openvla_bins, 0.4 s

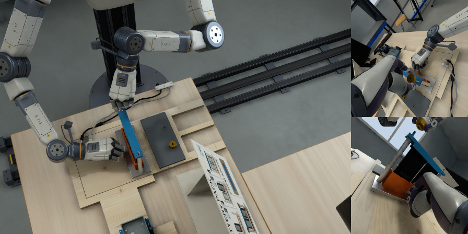R -187 122 1410, 63 32 71, 77 -39 -50, 0, tips 21 45 80, 17 48 124, 6 44 74, -10 40 66, -23 39 60. L -178 -45 1304, -2 49 87, 23 -85 48, 10, tips 15 -30 124, 16 -66 125, 7 -45 63, -10 -43 56, -22 -42 51. Camera 1340, 2 -49 -87

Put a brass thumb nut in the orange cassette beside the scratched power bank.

130 128 130 128 128 128 0 128 128 128 128 128 128 128 128 128 128 128 128 128 128 128 127 129 131 128 128 128 0 128 128 128 128 128 128 128 128 128 128 128 128 128 128 128
